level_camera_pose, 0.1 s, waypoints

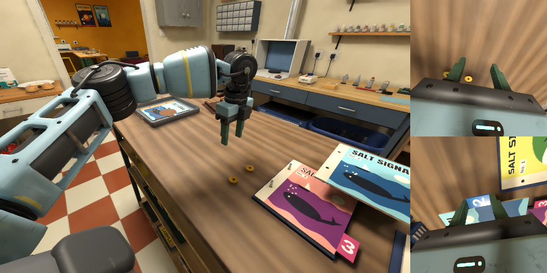R 462 282 216, 0 100 0, -75 0 -66, 49. L 85 281 447, 0 100 1, 75 0 66, 57. Base. Head 40 32. Camera 354, 0 53 85, 100 0 0
R615570304500600500425500434049 L521570362500600501575500566057 B500500500 E500500

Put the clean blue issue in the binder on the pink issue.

R616571304500600501424501435040 B495469501 E496500
